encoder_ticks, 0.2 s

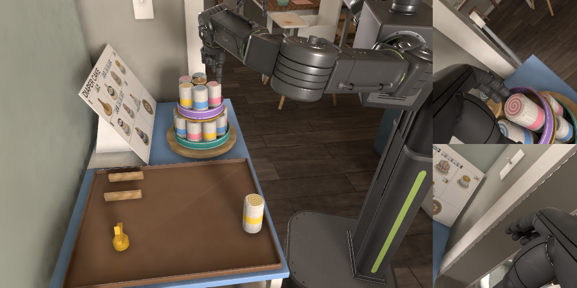R joints 137 71 -110 130 -108 72 -118, 477 -251 1174, 26 0 -97, 97 0 26, 81, tips 13 -10 103, 18 89 104, 3 89 105, -11 90 102, -24 88 86. L joints 106 45 -98 98 116 -56 -24, 524 95 1073, 0 -2 -100, -32 95 -2, 61, tips 12 -2 105, 20 -76 105, 5 -76 105, -8 -34 53, -19 -33 48. Torso joints 715. Base. Camera 331 941 1447, 18 -79 -59, -97 -23 0
3604,2858,798,3525,823,2871,704,81,13,-10,103,18,89,104,3,89,105,-11,90,102,-24,88,86,3254,2561,928,3160,3368,1413,1777,61,12,-2,105,20,-76,105,5,-76,105,-8,-34,53,-19,-33,48,715,0,0,2048

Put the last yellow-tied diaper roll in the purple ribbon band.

3605,2856,799,3523,824,2872,703,81,13,-10,103,18,89,104,3,89,105,-11,90,102,-24,88,86,3269,2705,910,3264,3363,1398,1755,61,12,-3,105,20,-76,105,5,-76,105,-8,-34,54,-18,-34,48,714,0,0,2048
